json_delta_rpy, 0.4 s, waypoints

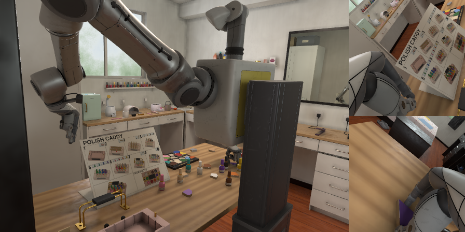R 303 -508 17, -3 0 -100, -100 -4 3, 23, tips 14 22 134, 17 76 136, 7 47 80, -11 43 72. L 405 452 330, 2 -2 -100, -75 66 -3, 0, tips 17 -41 133, 20 -54 135, 7 -47 74, -11 -44 65. Base. Camera -406 760 579, 69 -70 -19, -71 -71 3

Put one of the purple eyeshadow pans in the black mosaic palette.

{"right": {"position": {"x": 0.0, "y": -0.2, "z": -0.2}, "grip": 0.06, "thumb": {"thumb_x": 1.0, "thumb_y": 12.4, "thumb_z": -2.4}, "index": {"index_x": 1.5, "index_y": -12.8, "index_z": -3.4}, "middle": {"middle_x": 0.0, "middle_y": 0.0, "middle_z": -3.0}, "ring": {"ring_x": 0.0, "ring_y": 0.0, "ring_z": -3.0}}, "left": {"position": {"x": 0.0, "y": -0.1, "z": 0.1}, "rotation": {"roll": -0.1, "pitch": 0.0, "yaw": 0.0}, "thumb": {"thumb_x": 0.9, "thumb_y": -3.7, "thumb_z": -0.8}, "index": {"index_x": -0.3, "index_y": -2.7, "index_z": -0.1}, "middle": {"middle_x": 0.0, "middle_y": 0.0, "middle_z": -0.1}, "ring": {"ring_x": 0.0, "ring_y": 0.0, "ring_z": -0.1}}}
